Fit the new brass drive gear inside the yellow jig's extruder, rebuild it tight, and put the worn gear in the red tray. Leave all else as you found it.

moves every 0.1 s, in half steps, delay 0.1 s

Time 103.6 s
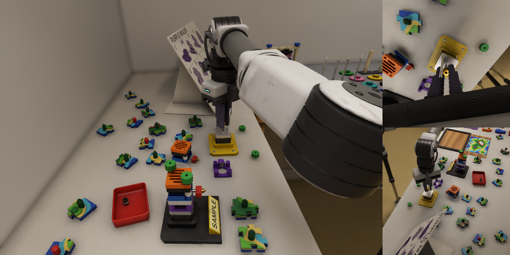C531 R517582386500600500577500564010e535533298

R500512500
R500512500
R500510500
R500512500
R500510500
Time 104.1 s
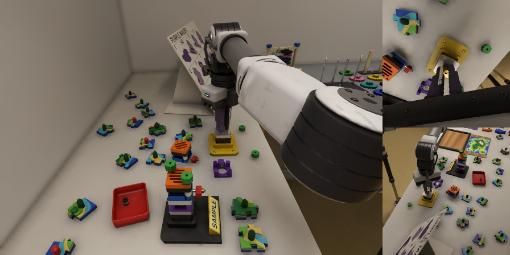C531 R518585386500600500577500564010e534534298

hold
hold
R500502500500500500540
R500502500500500500540
R500502500500500500540
R500502500500500500540
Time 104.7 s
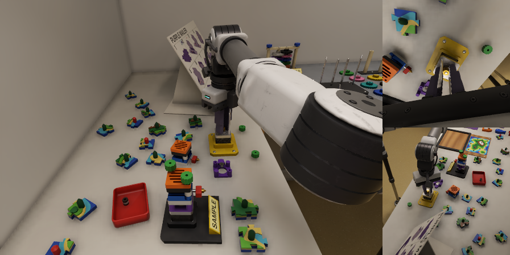C531 R518586386500600500577500564023e534534298

R499502498500500500536
hold
R500500500
hold
hold
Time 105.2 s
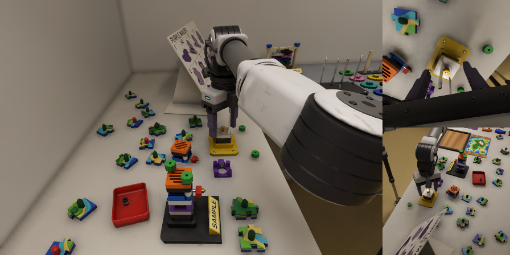C531 R517586386500600500577500564066e534534297

hold
R500490500
R500474500
R500454500
R501434502
R501422502
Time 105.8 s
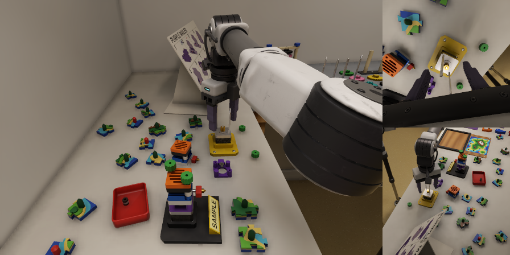C531 R517579386500600500577500564066e535532298

R502420499
R499430485500498500500
R495448466500496500500
R492476437500494500500
R488506407498492501500e518514420
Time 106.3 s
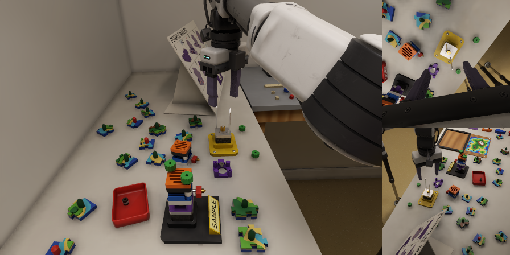C531 R517561381500600500576500565066e538523297

R486538399498492501500
R487572411499492498500
R492592439499494498500
R495598466
R497588486
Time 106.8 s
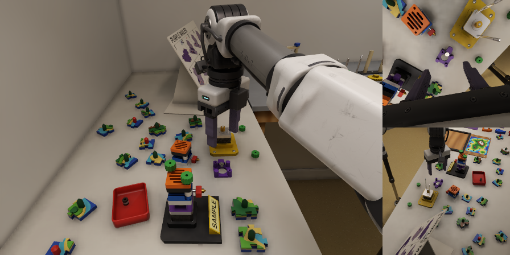C531 R514577359500600500571500570066e543531276

R499568496
R500540500
R500516500
hold
hold
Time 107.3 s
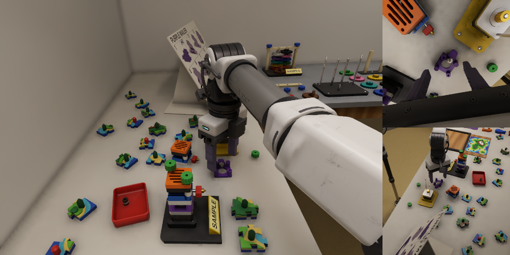C531 R514590358500600500571500570066e542538273

R500514500
R500528500
R499530498
R499522498
R500512500
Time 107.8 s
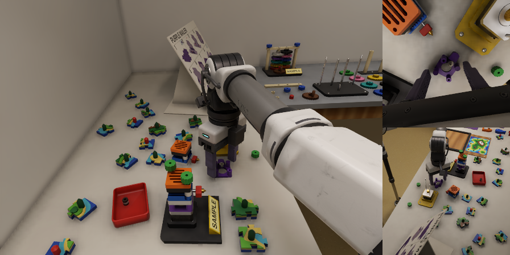C531 R514595358500600500571500570066e542540273

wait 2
R500500500
R500500500500500500460
R500500500500500500460
R500500500500500500460
hold
R500500500500500500460
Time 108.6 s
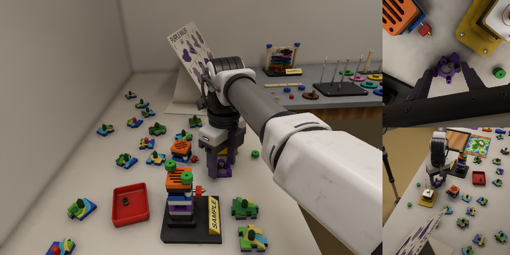C531 R514596358500600500571500570054e542541273

R500500500500500500490
R500498500500500500490
R500484500500500500490
R500466500
R500446500
R500430500
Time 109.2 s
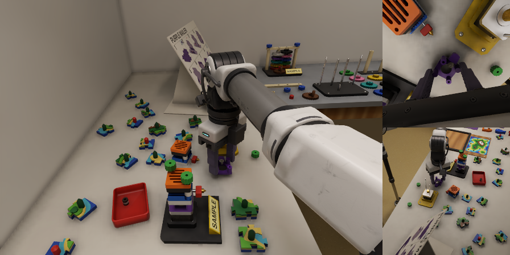C531 R514592358500600500571500570053e542539273

R501420504
R502418506500500500500
R503418516e499468522
R505418528
R507430553
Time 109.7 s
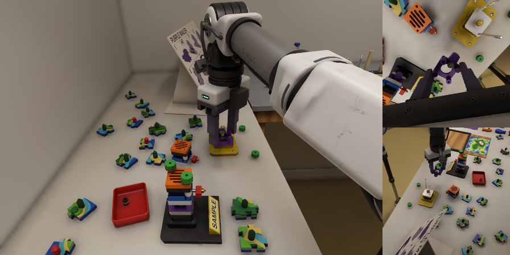C531 R514571360500600500571500570053e543530276

R509446577
R511472597
R512494599
R509514573
R505526540
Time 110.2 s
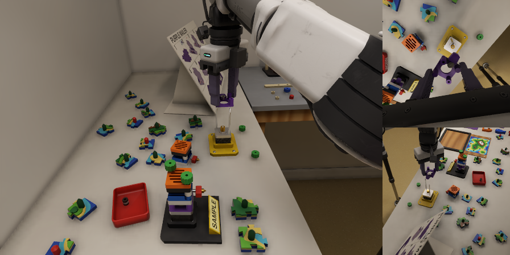C531 R517560381500600499571500570053e539522296

R501520516
hold
hold
hold
hold
R500504500
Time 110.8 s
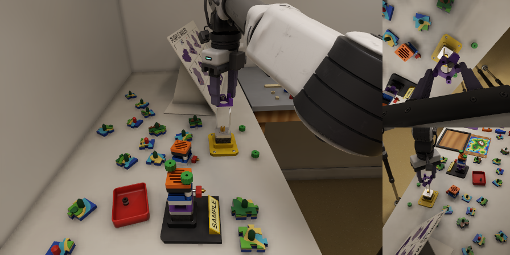C531 R517563386500600500571500570053e537523301

R500508500
R500510500
R500510500
R500510500
R500510500
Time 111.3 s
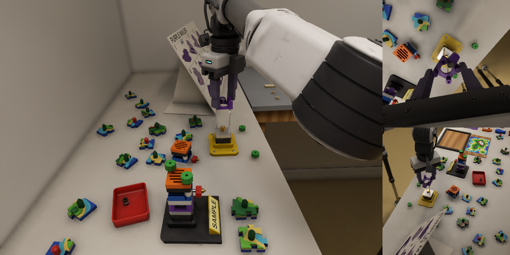C531 R517565386500600500571500570053e537524300

R500512500
R500510500
R500508500
R500506500
R500506500
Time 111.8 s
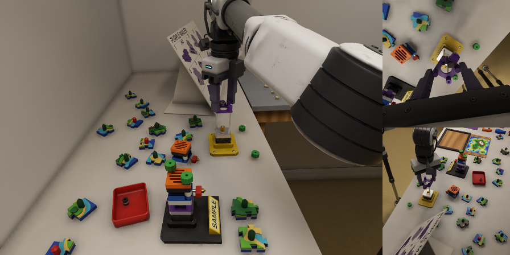C531 R517568386500600500571500570053e537525300

R500506500
R500500500
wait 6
R499502498
hold
hold
R502502499
R503502501
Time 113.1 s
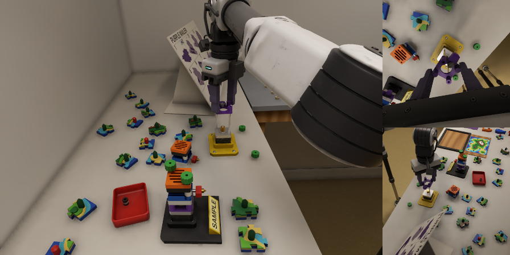C531 R517568386500600500571500570053e537525300

hold
R501500504
R499500504
R499500503
R498500501
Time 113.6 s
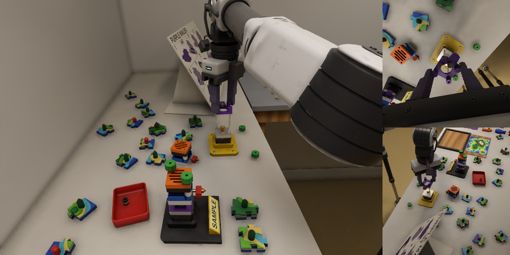C531 R517568386500600499571501570053e537525300

hold
R500502500
R500504500
R500506500
hold
hold
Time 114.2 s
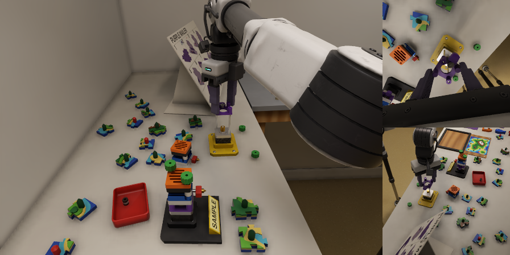C531 R517569386500600499571500570053e536525300

hold
R500516500
R500532500
R500546500
R500550500
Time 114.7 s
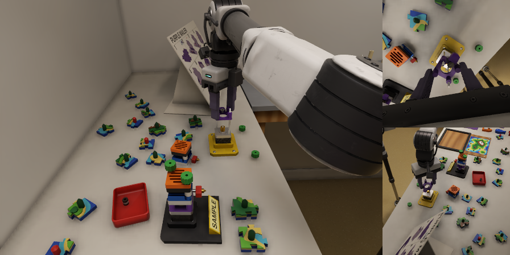C531 R517574386500600500571500570053e536527299

R500546500
R500538500
R500526500
R500518500
hold
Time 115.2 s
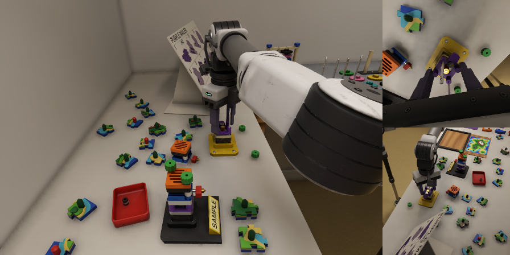C531 R517584386500600500571500570053e535532298

hold
R500504500500500500513
hold
hold
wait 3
R500496500
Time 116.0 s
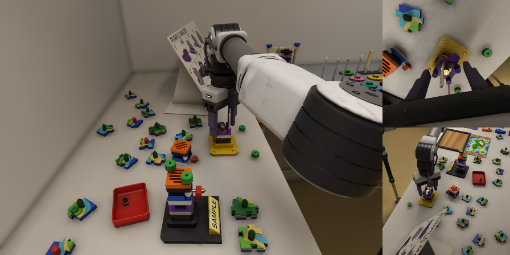C531 R517585386500600500571500570066e535533298

R500484500
R500468500
R500448500
R501432502
R501424502
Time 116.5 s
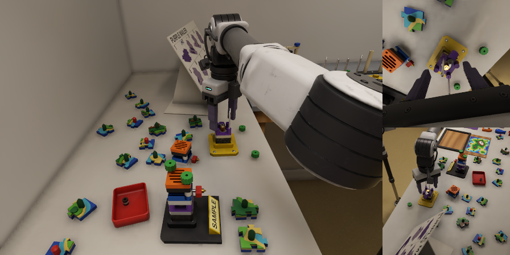C531 R517578386500600500571500570066e535529299

R499428498500498500500
R486442490500492500500
R468458481500486500500
R441482469500474500500
R417502458500464500500
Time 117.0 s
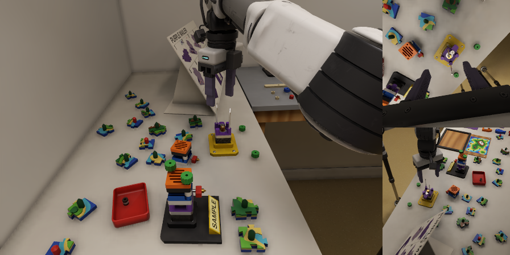C531 R514561384500600500567500574066e538521300

R408526451500460500500
R413546453500460500500
R431570464500468500500
R454584475501480502500
R475574487501490502500
